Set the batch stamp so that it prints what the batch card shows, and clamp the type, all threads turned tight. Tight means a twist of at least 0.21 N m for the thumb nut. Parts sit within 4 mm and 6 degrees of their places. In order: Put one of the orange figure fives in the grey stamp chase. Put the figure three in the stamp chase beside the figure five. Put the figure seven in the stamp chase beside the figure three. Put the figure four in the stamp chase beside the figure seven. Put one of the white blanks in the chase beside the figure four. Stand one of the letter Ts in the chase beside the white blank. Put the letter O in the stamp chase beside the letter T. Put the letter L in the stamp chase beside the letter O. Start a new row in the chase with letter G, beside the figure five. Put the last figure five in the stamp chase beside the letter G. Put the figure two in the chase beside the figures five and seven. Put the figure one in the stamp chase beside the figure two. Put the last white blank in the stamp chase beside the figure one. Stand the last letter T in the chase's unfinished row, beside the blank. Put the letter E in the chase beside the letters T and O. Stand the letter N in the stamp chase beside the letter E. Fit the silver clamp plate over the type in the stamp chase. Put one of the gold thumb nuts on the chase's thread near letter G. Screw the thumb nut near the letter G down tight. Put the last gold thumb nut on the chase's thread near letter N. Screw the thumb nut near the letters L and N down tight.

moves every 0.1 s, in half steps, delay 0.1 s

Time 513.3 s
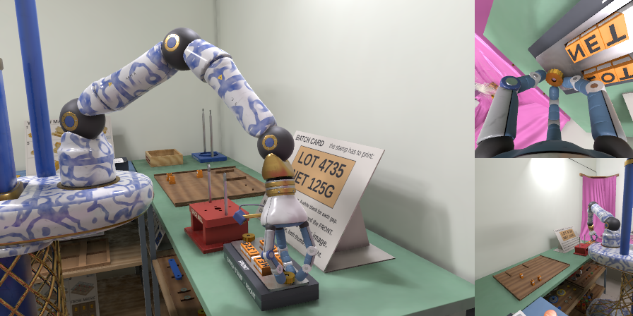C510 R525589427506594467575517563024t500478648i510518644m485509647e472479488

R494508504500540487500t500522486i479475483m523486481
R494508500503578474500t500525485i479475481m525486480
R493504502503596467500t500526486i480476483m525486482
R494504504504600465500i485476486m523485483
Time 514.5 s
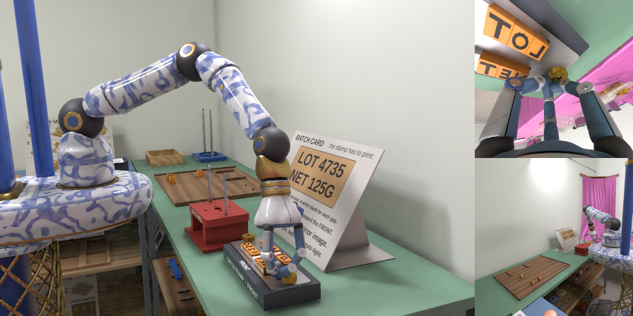C510 R522589428505594466524466409002t500489643i496504637m493493639e479487504

R515502499502558477500t500518490i488487489m523498487
R511500500499520491500m523498487
R511502498i489488490m523498488
Rt500516491i491489492m522499489
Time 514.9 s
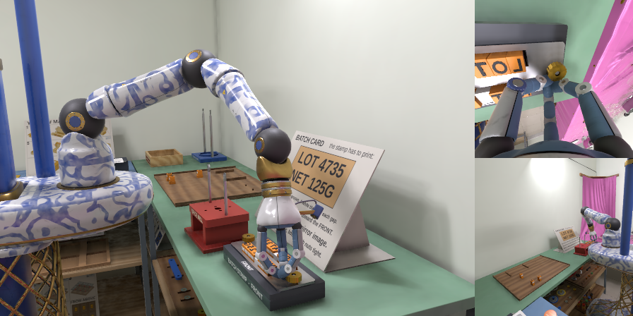C510 R523589428505594466486467407001t500491644i495503638m491494640e480490507

Rt500497503i515502509m499512507
Rt500502499i506497503m505508501
R503502499500500500500t500510494i497492496m514502494
Rt500516491i487487488m522495486
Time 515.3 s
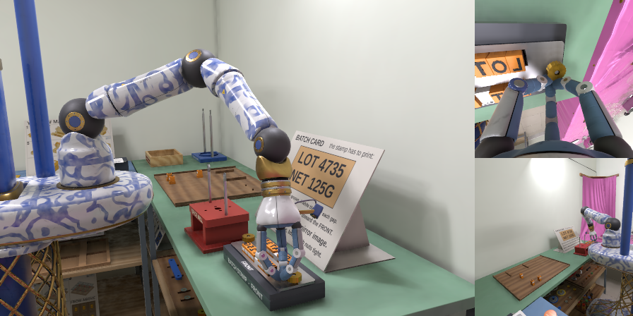C510 R523589428505594466486467407000t500491644i501505642m491499643e480489507

hold
Rt500514492i489488489m519495488
hold
R503498499t500512493i490490491m518496489
R499486497t500505496i498495496m511500494
R498476499503494503500t500497501i508501503m501506501
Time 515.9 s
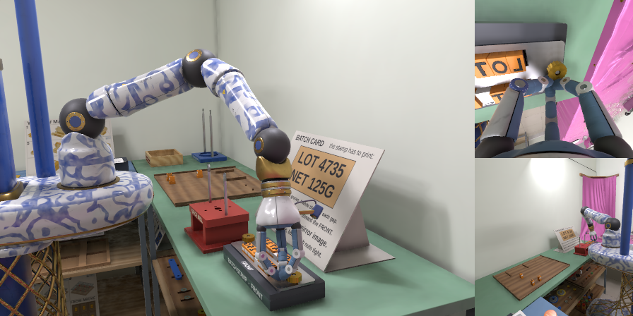C510 R523589428505594466486467407000t500492644i499504641m491498643e480489507

R500474500508480507500t500486502i519507505m490513503
R503480499510470512500t500481503i522509505m484513504
R504484499512464513500t500481502i520510503m483513503
R506486500514462514500m489508501
